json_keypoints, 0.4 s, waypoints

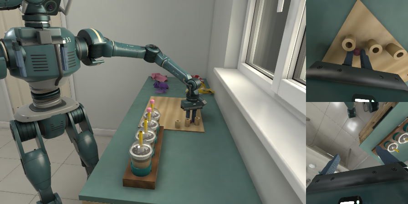R 350 -121 392, 0 0 -100, 0 100 0, 110. L 446 556 23, 0 0 -100, -47 -88 0, 21. Base. Camera 1018 -344 530, -65 67 -36, 72 70 1
{"right": {"points": [349.7, -121.3, 511.7, 349.6, -186.3, 391.7, 349.6, -56.3, 391.7]}, "left": {"points": [446.0, 555.6, 142.9, 436.0, 537.7, 22.9, 455.4, 574.2, 22.9]}, "base": [0.0, 0.0, 0.000]}

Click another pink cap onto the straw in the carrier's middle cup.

{"left": {"points": [445.9, 555.5, 146.4, 441.0, 547.0, 26.4, 450.4, 564.7, 26.4]}, "base": [0.1, 0.0, 0.000]}
